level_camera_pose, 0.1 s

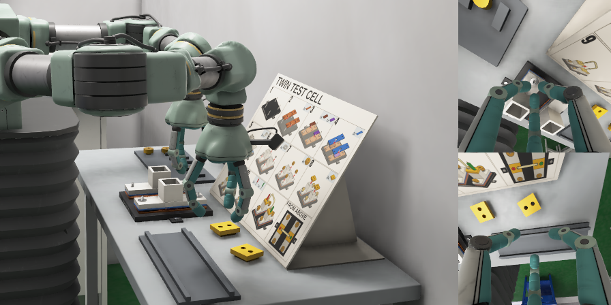R 5 435 1225, 0 100 1, -32 1 -95, 55, tips 0 -35 146, 31 17 147, -31 18 147. L -73 464 1563, 0 100 0, 100 0 -8, 15, tips 0 15 146, 13 -8 146, -13 -8 146. Base. Camera 535, 1 27 96, 100 -4 0
R501609556500600501468501405055t500500500i500500500m500500500 L482616641500600500600500492015t500500500i500500500m500500500 B500500500

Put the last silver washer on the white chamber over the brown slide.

L482613641500600500600500492015t500499500i501499500m500499501
